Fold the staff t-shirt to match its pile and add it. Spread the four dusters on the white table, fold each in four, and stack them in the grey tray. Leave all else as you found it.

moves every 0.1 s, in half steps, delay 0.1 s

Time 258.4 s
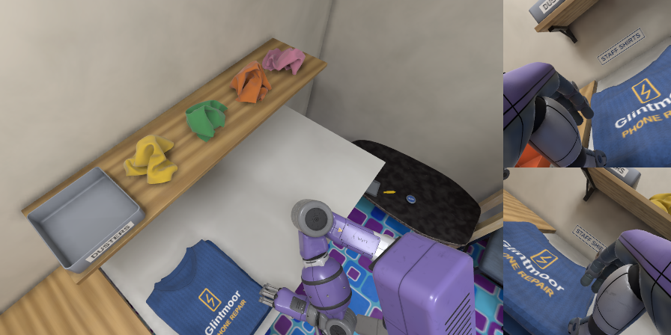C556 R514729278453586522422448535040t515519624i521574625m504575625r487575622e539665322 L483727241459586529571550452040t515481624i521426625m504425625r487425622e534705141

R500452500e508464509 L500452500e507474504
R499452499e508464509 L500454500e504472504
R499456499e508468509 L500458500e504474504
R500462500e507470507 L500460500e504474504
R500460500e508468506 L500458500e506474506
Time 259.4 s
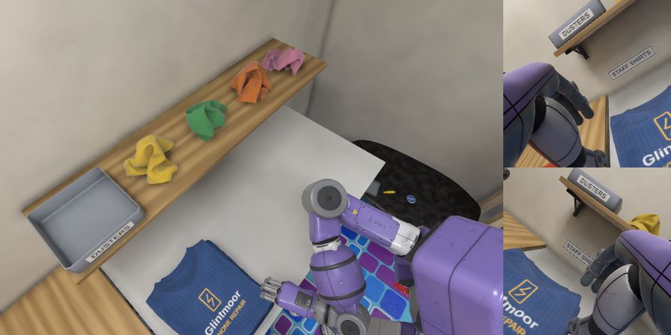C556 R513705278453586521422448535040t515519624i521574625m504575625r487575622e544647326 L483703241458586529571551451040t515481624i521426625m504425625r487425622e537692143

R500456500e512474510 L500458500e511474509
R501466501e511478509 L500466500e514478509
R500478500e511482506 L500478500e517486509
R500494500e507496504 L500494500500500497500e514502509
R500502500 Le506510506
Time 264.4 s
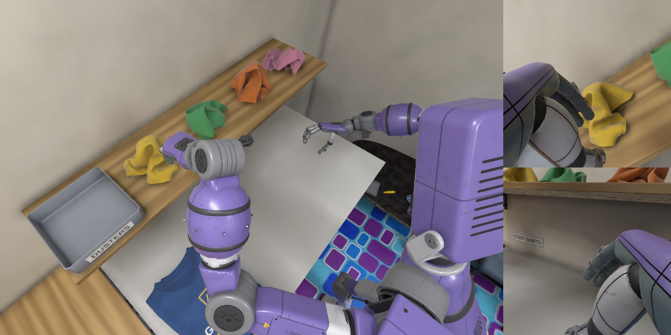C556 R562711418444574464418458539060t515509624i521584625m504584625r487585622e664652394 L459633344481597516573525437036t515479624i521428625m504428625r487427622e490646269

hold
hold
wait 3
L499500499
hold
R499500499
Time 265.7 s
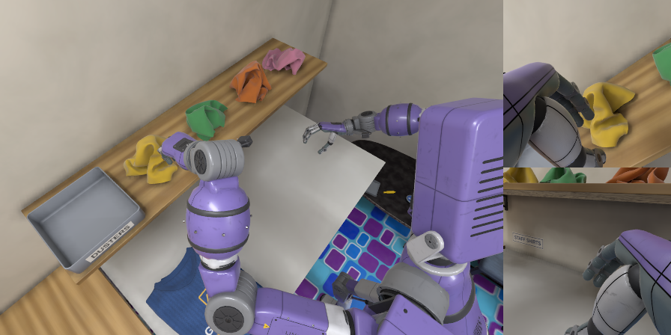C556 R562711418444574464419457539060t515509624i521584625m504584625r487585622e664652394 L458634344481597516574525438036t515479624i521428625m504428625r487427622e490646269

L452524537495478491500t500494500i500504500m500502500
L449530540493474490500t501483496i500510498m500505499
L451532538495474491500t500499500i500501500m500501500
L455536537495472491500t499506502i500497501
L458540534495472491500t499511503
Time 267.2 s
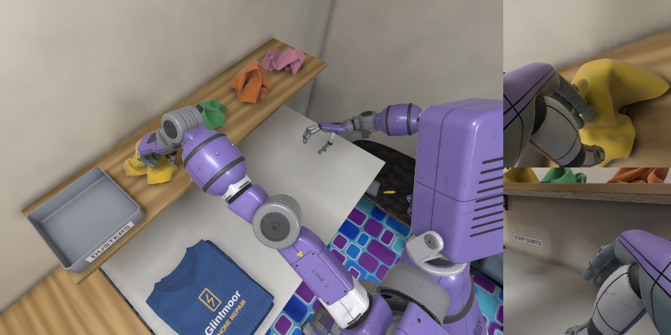C556 R562711418444574464419457539060t515509624i521584625m504584625r487585622e664652394 L436655361497600501597503476030t515476625i521431626m504431625r488430622e513628304

hold
hold
hold
hold
hold
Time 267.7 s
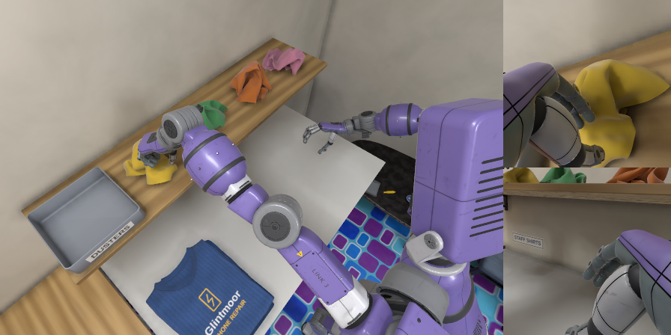C556 R562711418444574464419457539060t515509624i521584625m504584625r487585622e664652394 L436655361497600501597503476030t515476625i521431626m504431625r488430622e513628304

hold
hold
hold
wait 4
B502500500
B504499500
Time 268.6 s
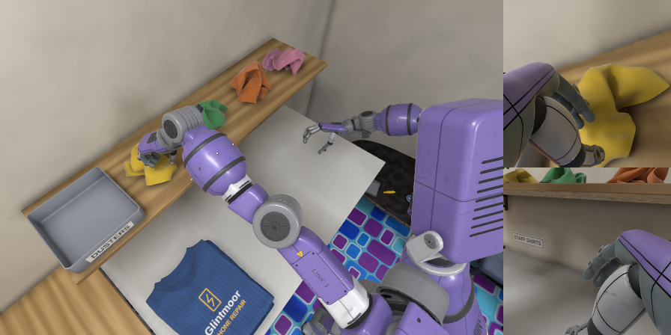C556 R562711418444574464419457539060t515509624i521584625m504584625r487585622e664652394 L436655361497600501597503476030t515476625i521431626m504431625r488430622e513628304

L499500501 B505498500
B507498500
B508498500
B509498500
B509497500
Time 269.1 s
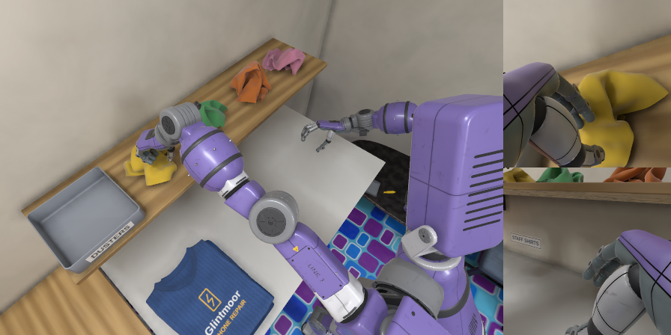C556 R560711420444574464419457539060t515509624i521584625m504584625r487585622e662652397 L434654364497600501597503476030t515476625i521431626m504431625r488430622e511628306

B510497500
B510497500
B510497500
B510497500
B509497500
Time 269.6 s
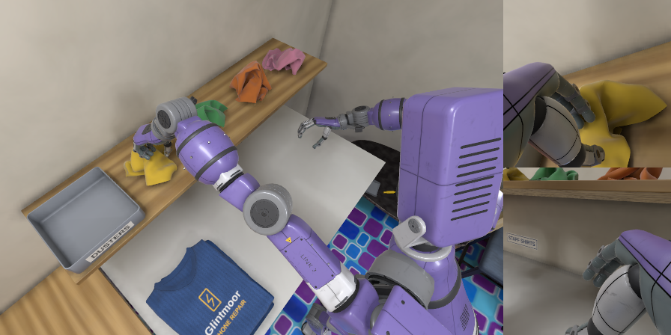C556 R557711425444574464419457539060t515509624i521584625m504584625r487585622e660652401 L431655368497600501597503476030t515476625i521431626m504431625r488430622e508628310

B508497500
B507498500
B506499499
B504499499
hold
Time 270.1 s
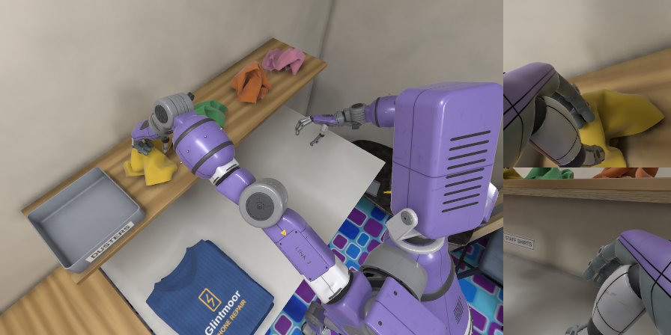C556 R555711428444574464419457539060t515509624i521584625m504584625r487585622e657652405 L429655372497600501597503476030t515476625i521431626m504431625r488430622e506628314

hold
B500500500
B501500500
hold
B502499500
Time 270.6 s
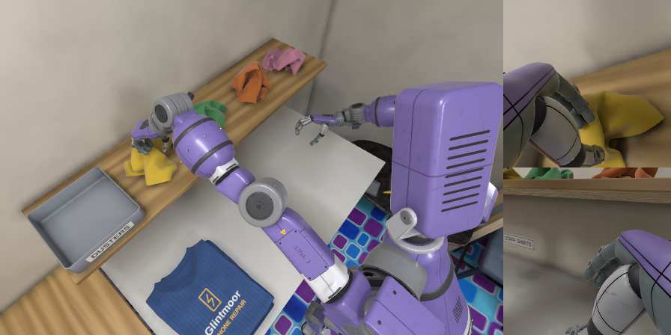C556 R555711429444574464419457539060t515509624i521584625m504584625r487585622e657652405 L429654372497600501597503476030t515476625i521431626m504431625r488430622e506628315

hold
B502499500
B503499500
B503499500
B503499500
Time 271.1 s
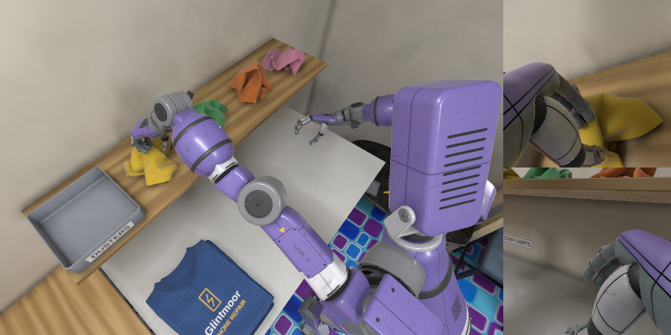C556 R554711430444574464419457539060t515509624i521584625m504584625r487585622e657652406 L429654373497600501597503476030t515476625i521431626m504431625r488430622e505628316

B503499500
B504499500
B504499500
B504499500
R500500500 B504499500
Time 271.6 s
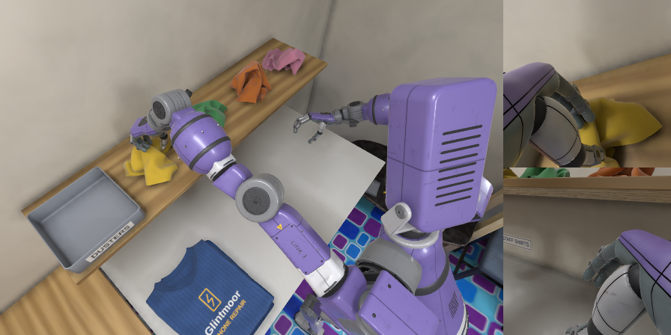C556 R553711431444574464419457539060t515509624i521584625m504584625r487585622e656652408 L427655375497600501597503476030t515476625i521431626m504431625r488430622e504628317

B505499500
B505499500
B505498500
B505498500
B505498500
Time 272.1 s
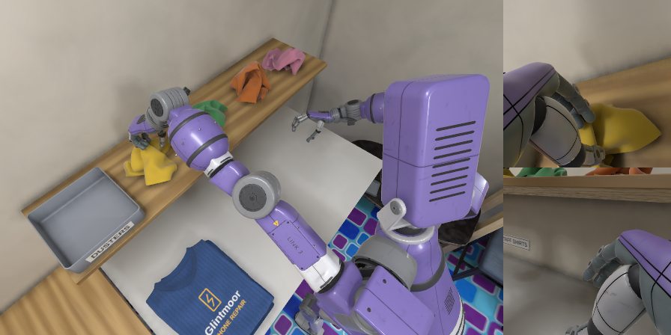C556 R552711433444574464419457539060t515509624i521584625m504584625r487585622e654652410 L426655377497600501597503476030t515476625i521431626m504431625r488430622e503628319

B506499500
L500500500 B506499500
B506498500
B505498500
B505498500
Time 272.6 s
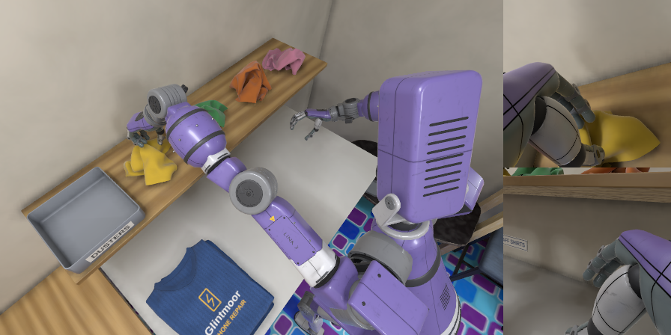C556 R550711436444574464419457539060t515509624i521584625m504584625r487585622e653652412 L424655380497600501597503476030t515476625i521431626m504431625r488430622e501628322

B505499500
B506499500
B506498500
B505498500
B505498500
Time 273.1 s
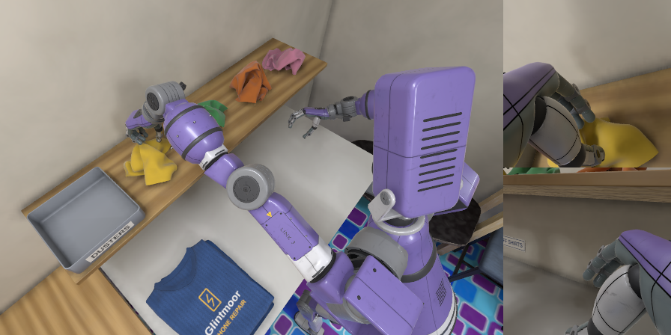C556 R548711438444574464419457539060t515509624i521584625m504584625r487585622e651652415 L423655382497600501597503476030t515476625i521431626m504431625r488430622e499628324

B505499500
B505499500
B504499500
B504498500
B504498500
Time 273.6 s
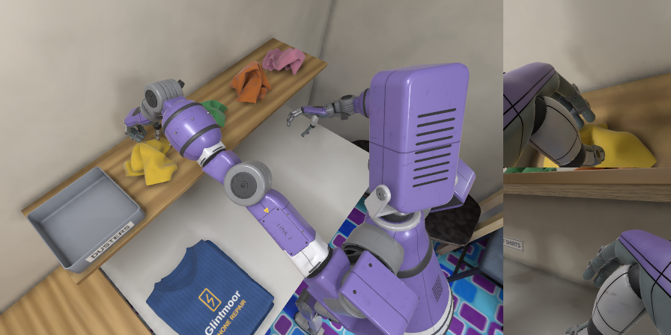C556 R547711441444574464419457539060t515509624i521584625m504584625r487585622e650652417 L421655384497600501597503476030t515476625i521431626m504431625r488430622e498628326

B504499500
B504499499
B503499499
B503499500
B503499500
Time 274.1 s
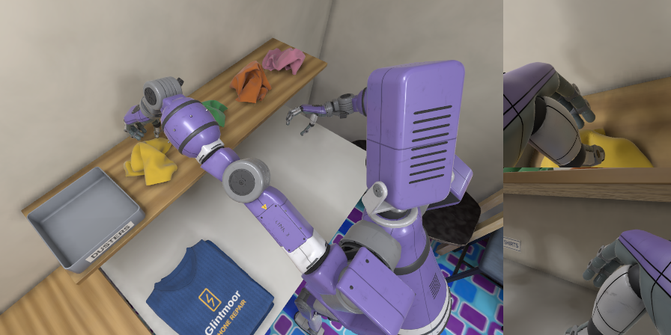C556 R546711442444574464419457540060t515509624i521584625m504584625r487585622e649652419 L421655386497600501597503475030t515476625i521431626m504431625r488430622e497628328

hold
B502500500
hold
B502500500
hold
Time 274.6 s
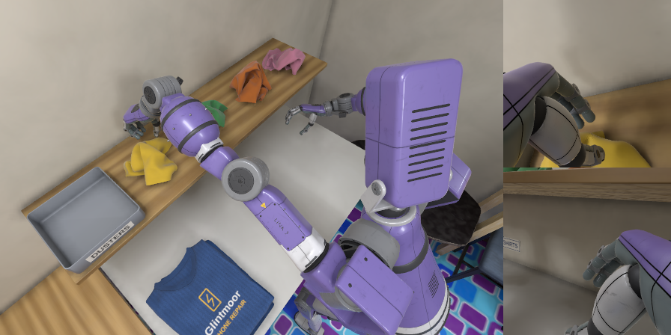C556 R546711443444574464419457540060t515509624i521584625m504584625r487585622e648652420 L420654387497600501597503476030t515476625i521431626m504431625r488430622e496628329

hold
B501499500
B505498500
B508497500
hold
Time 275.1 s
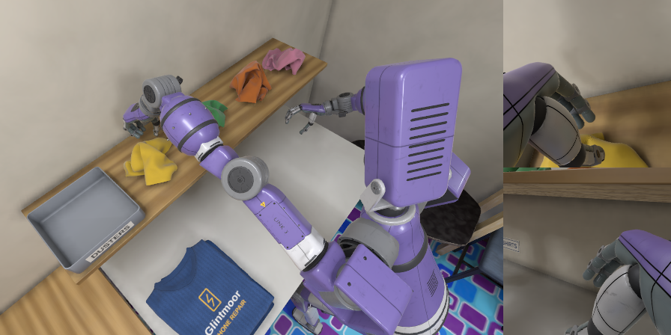C556 R545710444443574464419457540060t515509624i521584625m504584625r487585622e648652420 L420654388497600501597503475030t515476625i521431626m504431625r488430622e496628330

hold
hold
R503496494500500500500
R500500500
hold
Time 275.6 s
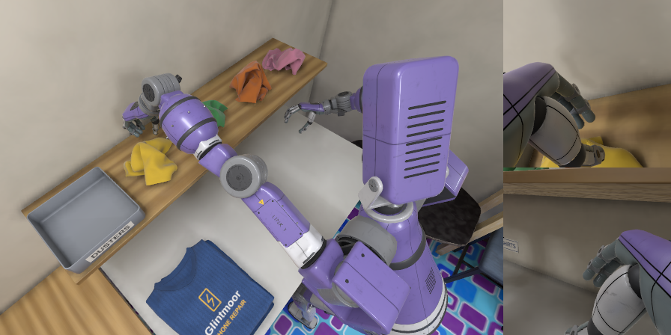C556 R545710445444574464419457540060t515509624i521584625m504584625r487585622e647652422 L419654389497600501597503475030t515476625i521431626m504431625r488430622e495628332

hold
hold
L503500500500506500500t500497500i500503500m500501501r500503500e472524479
L504502499500512500500t500495499i500503499m500500501
L507510493499520499500t501489498i500506499m500502500
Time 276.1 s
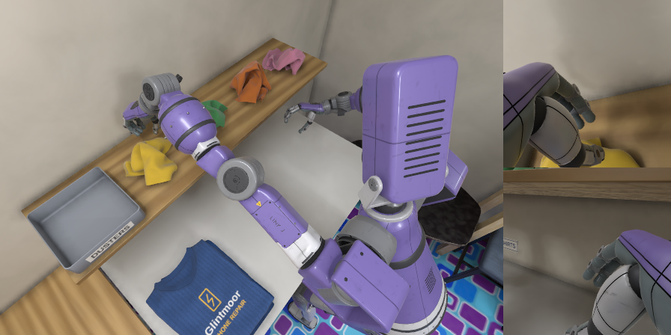C556 R545711445444574464419458540060t515509624i521584625m504584625r487585622e647652422 L419654390497600501596504473028t515474625i521432626m504431625r488431622e493630330

L512512489499524496500t500498500i500502500
L514514489499528496500t500502500i500499500m500502499
L514516492500528497500m500501500
L510520493499528499500m500501500
L510522493499528499500
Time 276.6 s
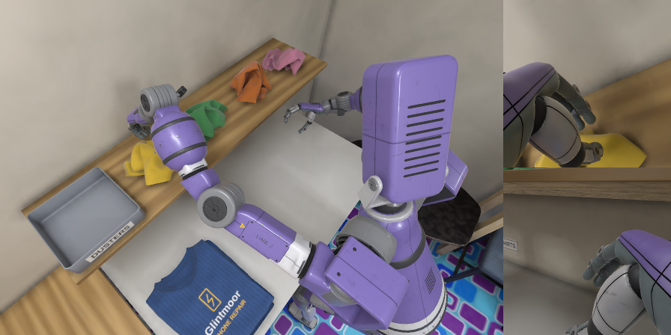C556 R545711445444574464419458540060t515509624i521584625m504584625r487585622e647652422 L422658388498600501588502452023t515472624i521434625m504433625r488433622e482642319

L510524493500526497500
L510526493500526497500
L509530495499524499500
L507534496499522499500
L506530497501518499500t500498500m500501500r500505500
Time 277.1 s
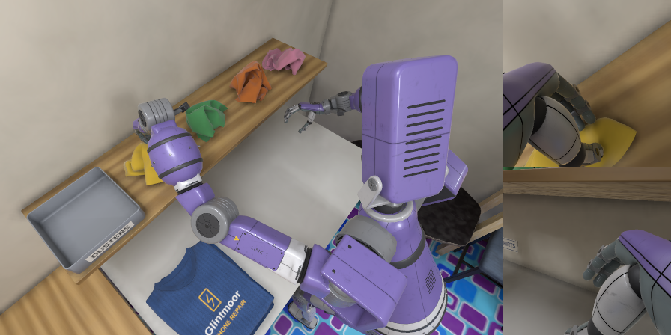C556 R545711445444574464419458540060t515509624i521584625m504584625r487585622e647652422 L425665386500600500574500433024t515472624i521433625m504434625r488433622e478650313

L503522497501514499500t501493499i500503500m500502500
L503514497500508500500t501489498i500505499m500503499
Lm500503499r500503500
L500502500t500497499
Lt499502500m500501500r500502500
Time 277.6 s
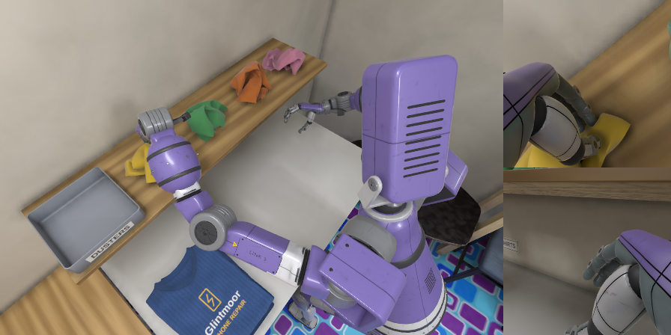C556 R545711445444574464419458540060t515509624i521584625m504584625r487585622e647652422 L425669385500600500568500427010t516463622i521438624m504437624r488438622e476654311

Lt499504501i500499501r500502500
Lt499504501m500500501
Lt500503501i500498501
L499502501
hold
Lt500501501
hold
Lr500501500
Li500501500m500501500
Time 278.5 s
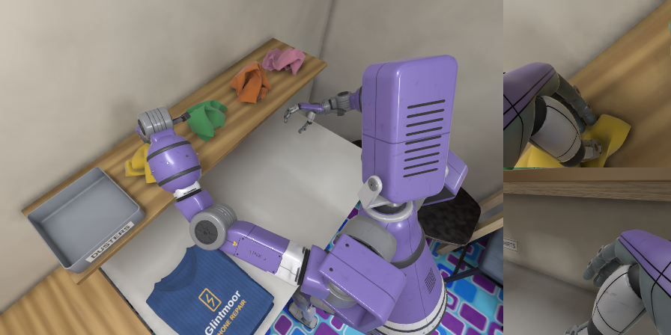C556 R545711445444574464419458540060t515509624i521584625m504584625r487585622e647652422 L425669386500600500569500427017t515468624i521436625m504437625r488442622e476654311

hold
L500502500r500501500
L500504500m500501500
L500506500
L500506500
L500506500
L500508500
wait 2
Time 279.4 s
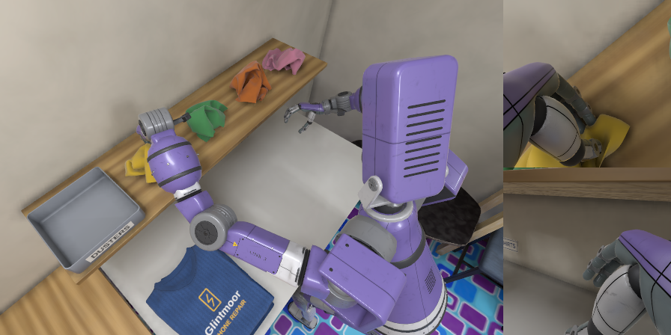C556 R545711445444574464419458540060t515509624i521584625m504584625r487585622e647652422 L425669386499600500569501427015t515468624i521437625m504438625r488443622e476655311

L499508499
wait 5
Lt501490498i500506499m500503499
Lt502476491i499514495m500508497
Lt505463481i499521491m500512495r500501500
L499508501t505465480i499520491m501513495r500502500
hold
Li499520491r500501500
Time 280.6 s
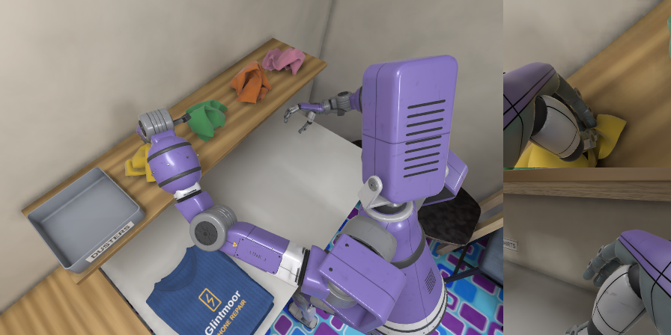C556 R545711445444574464419458540060t515509624i521584625m504584625r487585622e647652422 L425670386500600500569501427000t516456621i521443623m504446622r488444621e476655311

L500508500t505469481i499522491m500508497r500502500
Li499523490m500509496
L499508499t506469481r500502500
Lt506468480i501524489r500502500
Lt505468480i497523489m500509496
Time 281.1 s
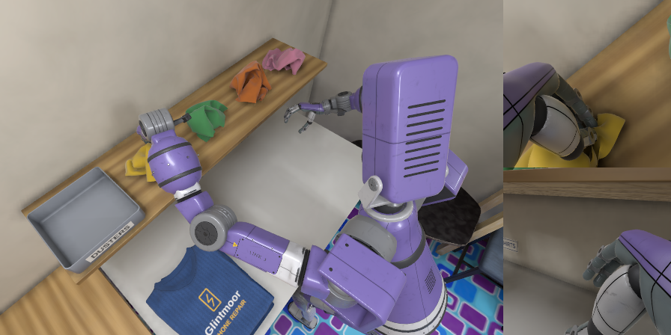C556 R545711445444574464419458540060t515509624i521584625m504584625r487585622e647652422 L425670386499600500569501427000t516455621i522443624m505447623r488446621e476655311

hold
Li498524489r500501500
Lt505468480r500501500
Lr500501500
Li497525488r500501500
Lm501508496
Lt505467480
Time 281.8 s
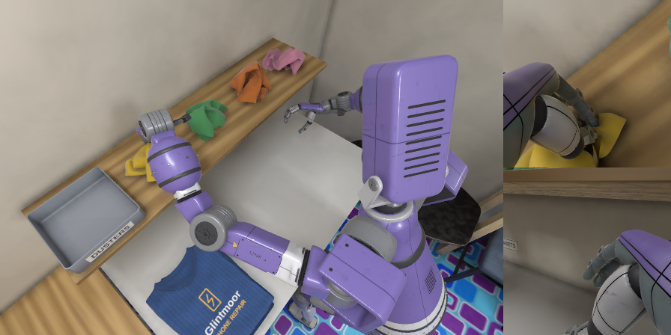C556 R545711445444574464419458540060t515509624i521584625m504584625r487585622e647652422 L425670386499600500569501427000t516454621i522443625m503449623r488449622e476655311

Lr500501500
L500498500
L500496500m502509496
L503488500
L507474499i499527487
L511464497503500503500
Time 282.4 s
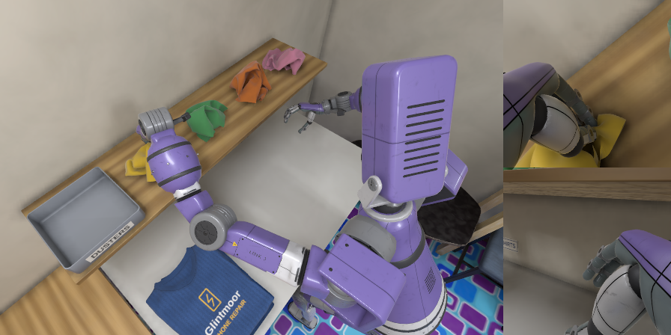C556 R544711445444574464419458540060t515509624i521584625m504584625r487585622e647652422 L426669386500600500569500427000t516453621i521442625m505448624r488449622e476654311

L513462496506500506500t505468479
L514464495507500507500r500501500
L517464495507500504500i499529486m500509495
L517468495507500504500
L513474496506500506500
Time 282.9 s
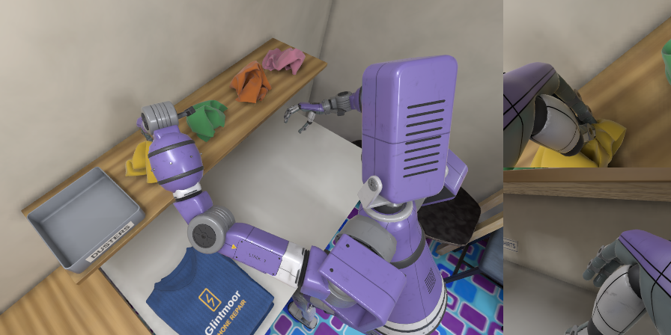C556 R545711445444574464419458540060t515509624i521584625m504584625r487585622e647652422 L429659385496600504568506427000t516451620i520440626m505455621r487450622e475653309

L509486497
hold
hold
hold
hold
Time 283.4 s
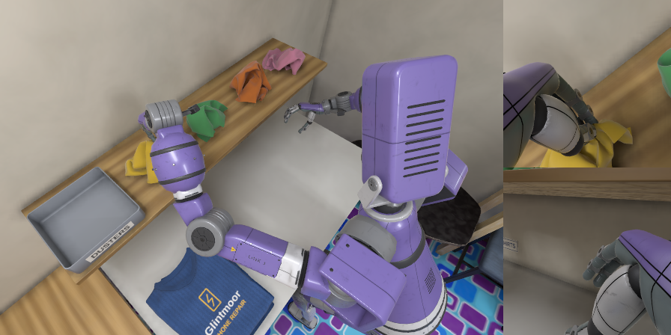C556 R545711445444574464419458540060t515509624i521584625m504584625r487585622e647652422 L431656384493600507568510428000t517451620i521440626m505455620r488450622e475653307

L504484493506500503500
L510466488510502507500
L518446478514502512500
L525436471517502515500
L529432470518502516500
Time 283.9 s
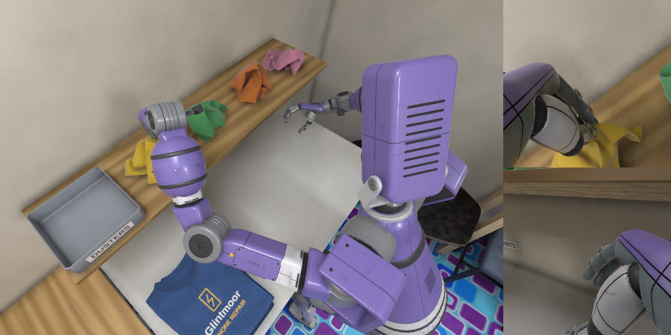C556 R545711445444574464419458540060t515509624i521584625m504584625r487585622e647652422 L433648381487598514567519428000t517451620i521440626m505455620r488450622e474653304

L532434467519502517500
L533440468518504516500
L535444467518504516500t504470481e491500459
L538450470518506513500
L543454473517510512500
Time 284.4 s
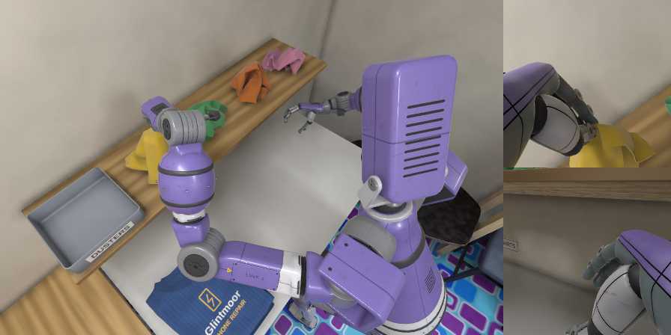C556 R545711445444574464419458540060t515509624i521584625m504584625r487585622e647652422 L441631374473591531560541431000t517451620i521440626m505455620r488450622e471654294

L550456480517514512500
L556460486515514510500
L565462490515514510500
L571466496514512509500
L578470501515512510500
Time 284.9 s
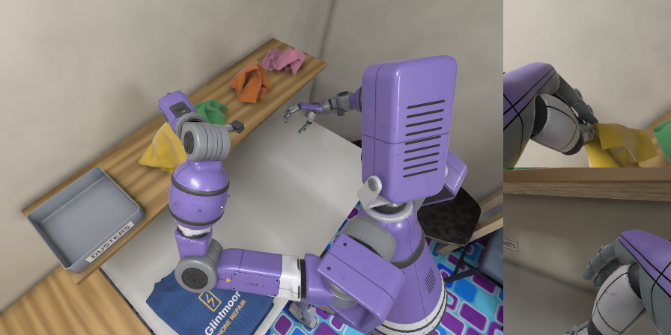C556 R545711445444574464419458540060t515509624i521584625m504584625r487585622e647652422 L456620370469582547547557433000t517450621i522440626m505455620r488450622e470655289

L578474503515512510500
L568480505511512509500
L551486504508510506500
L530494502
hold
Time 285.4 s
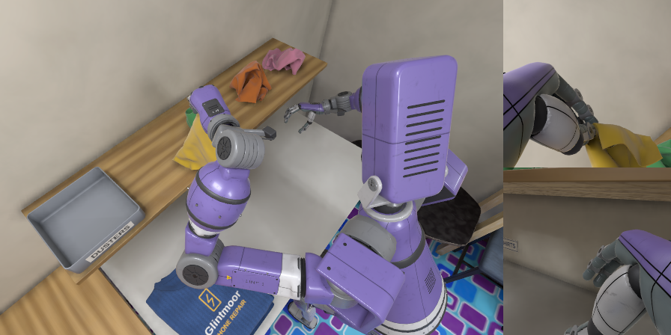C556 R545711445444574464419458540060t515509624i521584625m504584625r487585622e647652422 L472614371467574558537567435000t517450621i522440626m505455620r488450622e471656291

L500500500
hold
hold
hold
hold
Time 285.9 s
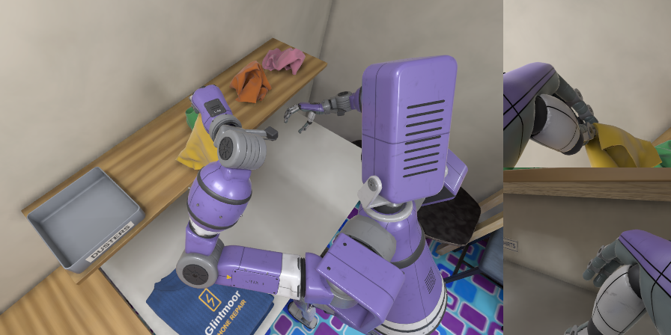C556 R545711445444574464419458540060t515509624i521584625m504584625r487585622e647652422 L473614371468574559537567435000t517450621i522440626m505455620r488450622e471656291

hold
hold
hold
B494496500
B484489500
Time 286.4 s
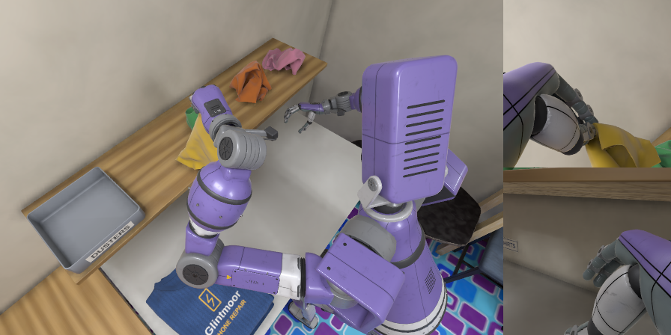C556 R545711445444574464419458540060t515509624i521584625m504584625r487585622e647652422 L473614371468574559537567435000t517450621i522440626m505455620r488450622e471656291

B471481500
B460474500
B451469500
B448467500
B449468500
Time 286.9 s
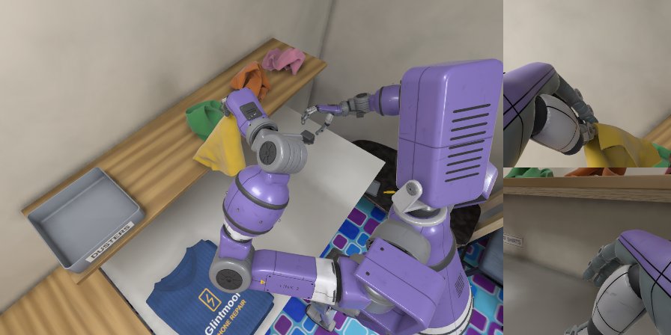C556 R566711442444574464419458540060t515509624i521584625m504584625r487585622e665652419 L494614368468574559537567435000t517450621i522440626m505455620r488450622e489656289

B453470500
B462475500
B473482500
B485490500
hold
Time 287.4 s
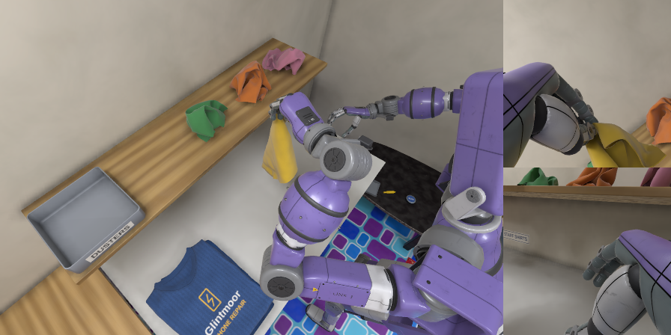C556 R591711439443574464419457540060t515509624i521584625m504584625r487585622e691652416 L519614365468574559536567435000t517450621i522440626m505455620r488450622e515656285

hold
hold
hold
hold
hold
